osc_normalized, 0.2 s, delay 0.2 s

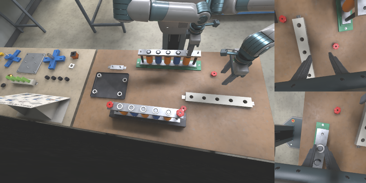R 395 87 156, -3 0 -100, 100 2 -3, 31. L 549 281 136, 0 -1 -100, -100 -1 0, 64. Base. Camera 964 -33 844, -36 -21 -91, -17 97 -16

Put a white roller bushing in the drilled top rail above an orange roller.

[-0.003, -0.001, 0.004, 0.000, 0.000, 0.000, 0.29, 0.000, 0.000, 0.000, 0.000, 0.000, 0.000, 0.00, 0.000, 0.000, 0.000]
